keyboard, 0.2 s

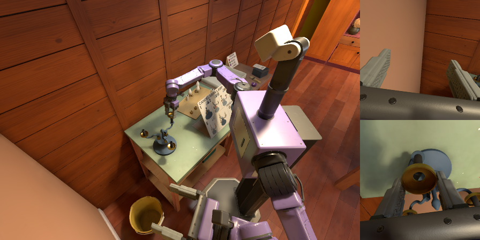R -94 788 805, -11 99 -13, 77 0 -64, 53. L -52 455 132, -93 7 35, 36 13 92, 94. Base. Camera 1001, -3 72 69, 100 4 0

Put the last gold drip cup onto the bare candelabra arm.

R> f6 w1 x4
